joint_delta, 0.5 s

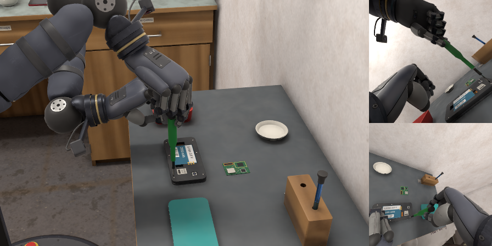R joints 0 12 -27 123 -21 -93 46, 435 -166 1026, 2 -6 -100, 93 -37 4, 2, tips 17 35 124, 17 59 125, 6 45 63, -10 43 56, -22 42 50. L joints 16 -1 -89 65 -78 -95 103, 429 -49 962, 84 25 -49, -51 3 -86, 0, tips 21 -44 80, 18 -48 125, 6 -43 74, -10 -40 67, -22 -39 60. Torso joints 920. Base. Camera 509 -868 1489, -6 83 -56, 100 7 -1

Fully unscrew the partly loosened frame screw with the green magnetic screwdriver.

R501498500497499501500498t503522491i502478490m500500500r500499500l500500500 Lt500500499i500500500m500500500r500500500l500500500 B500500500
